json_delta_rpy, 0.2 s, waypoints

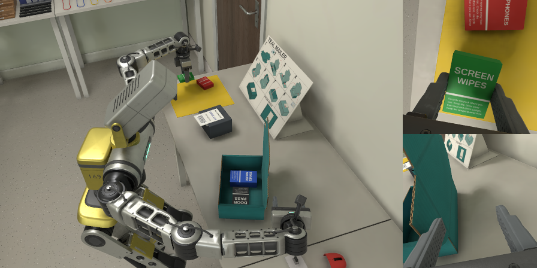R 592 -173 179, -1 93 -37, 100 1 0, 66. L 146 673 69, 0 0 -100, 40 -92 0, 53. Base. Camera 460 -965 1187, -11 73 -67, 99 10 -6

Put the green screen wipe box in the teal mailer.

{"right": {"position": {"x": 0.2, "y": 0.1, "z": -0.2}}, "left": {"position": {"x": 15.3, "y": -21.8, "z": 40.0}, "rotation": {"roll": -0.2, "pitch": 0.0, "yaw": 0.4}}, "base": {"forward": 0.7, "left": -0.2, "turn_left": 0.0}}
